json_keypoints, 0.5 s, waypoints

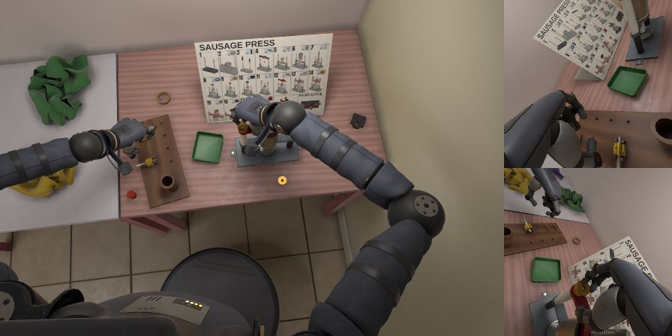R 564 -61 982, 0 0 -100, 56 83 0, 35, tips 16 25 124, 26 79 126, 6 72 126, -10 40 66, -22 39 59. L 500 243 892, 0 0 -100, -88 48 0, 21, tips 17 -22 107, 17 -71 108, 7 -44 74, -10 -40 66, -22 -39 59. Base. Camera 208 -125 1869, 26 4 -96, 15 -99 0
{"right": {"points": [564.2, -61.4, 1101.9, 549.1, -84.0, 981.8, 579.8, -38.3, 982.0], "thumb": [15.7, 25.2, 124.1], "index": [25.7, 78.7, 126.3], "middle": [6.0, 71.9, 125.7], "ring": [-9.9, 40.4, 65.7], "little": [-21.6, 39.4, 59.4]}, "left": {"points": [500.0, 243.0, 1011.7, 482.0, 252.4, 891.7, 517.5, 233.0, 891.6], "thumb": [17.1, -21.9, 106.8], "index": [17.2, -71.4, 108.2], "middle": [6.5, -43.6, 74.4], "ring": [-9.8, -40.1, 66.1], "little": [-21.6, -39.5, 59.2]}, "base": [0.0, 0.0, 0.000]}

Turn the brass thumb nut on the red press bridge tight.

{"right": {"points": [563.3, -41.9, 1099.1, 550.2, -61.6, 979.1, 576.5, -22.9, 979.0], "thumb": [15.9, 25.3, 124.2], "index": [23.1, 64.3, 124.7], "middle": [6.2, 69.0, 125.0], "ring": [-9.9, 40.7, 65.1], "little": [-21.3, 39.4, 59.1]}, "left": {"points": [499.9, 240.7, 1011.3, 482.0, 250.3, 891.4, 517.3, 231.0, 891.3], "thumb": [17.1, -22.0, 106.8], "middle": [6.6, -43.6, 73.7], "ring": [-9.9, -40.1, 65.6], "little": [-21.4, -39.5, 59.2]}, "base": [0.3, 0.0, -0.003]}
